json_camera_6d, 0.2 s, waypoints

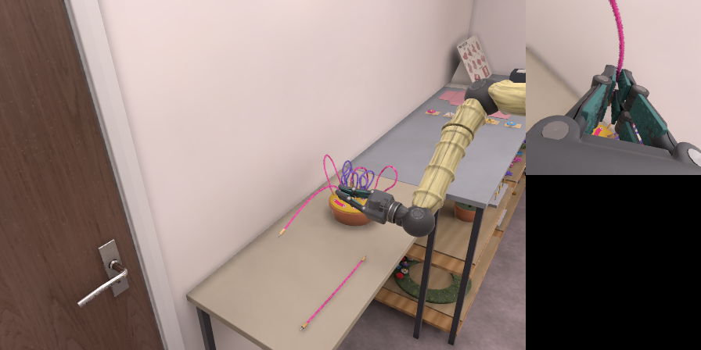R 249 56 1232, -77 -31 56, 49 -85 21, 7. Base. Camera 847, -8 -88 -48
{"arm": {"position": [0.249, 0.056, 1.232], "rotation": [-0.413, -0.437, -0.799, 0.491, -0.846, 0.209], "gripper": 0.007}, "base": [0.000, 0.000, 0.000]}

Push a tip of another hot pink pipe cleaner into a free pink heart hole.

{"arm": {"position": [0.315, 0.088, 1.259], "rotation": [-0.368, -0.518, -0.772, 0.568, -0.783, 0.255], "gripper": 0.000}, "base": [0.000, 0.000, 0.001]}
